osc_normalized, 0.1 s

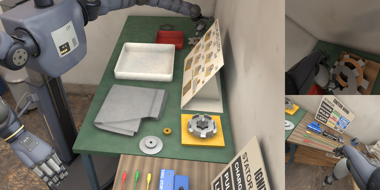R 415 -447 1052, 0 0 -100, 100 0 0, 96, tips 15 -12 123, 21 106 124, 4 106 125, -13 107 122, -28 104 102. L 456 782 899, -5 2 -100, -15 -99 -1, 28, tips 16 -18 106, 16 -77 108, 6 -44 74, -10 -41 66, -22 -39 59. Camera 892 -688 1705, -39 65 -65, 87 49 -4

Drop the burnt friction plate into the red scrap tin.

[0.000, 0.000, 0.000, 0.000, 0.000, 0.000, -1.00, 0.000, 0.000, 0.000, 0.000, 0.000, 0.000, 0.000, 0.000, 0.000, 0.000, 0.000, 0.000, 0.000, 0.000, 0.000, -0.019, 0.008, 0.017, 0.000, 0.000, 0.000, 0.55, 0.003, -0.016, 0.000, 0.000, 0.016, 0.000, 0.000, 0.000, 0.000, 0.000, 0.000, 0.000, 0.000, 0.000, 0.000]
